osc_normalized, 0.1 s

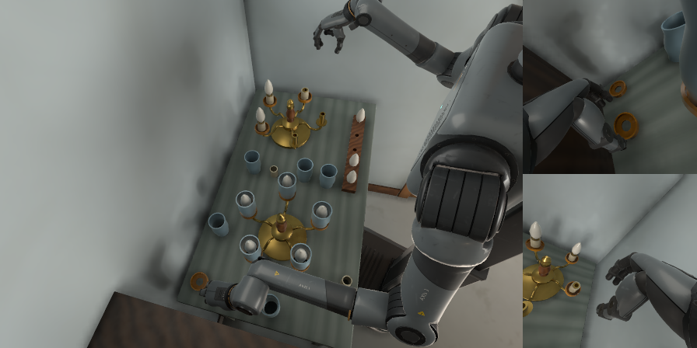R 531 -352 330, 0 -1 -100, 100 0 0, 50, tips 17 13 123, 27 80 124, 6 80 125, -13 41 67. L 420 500 66, 1 -1 -100, -92 -39 -1, 76, tips 17 0 123, 28 -92 125, 6 -93 125, -13 -40 67. Base. Camera 177 521 1018, 34 -39 -86, -84 -54 -8

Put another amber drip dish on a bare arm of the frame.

[0.000, 0.000, 0.000, 0.000, 0.000, 0.000, -0.05, 0.000, 0.000, 0.000, 0.000, 0.000, 0.000, 0.000, 0.000, 0.000, 0.000, 0.000, 0.000, 0.000, -0.001, -0.010, 0.000, 0.000, 0.000, -0.58, 0.000, 0.000, 0.000, 0.000, 0.000, 0.000, 0.000, 0.000, 0.000, 0.000, 0.000, 0.000, 0.000, 0.000, 0.000]
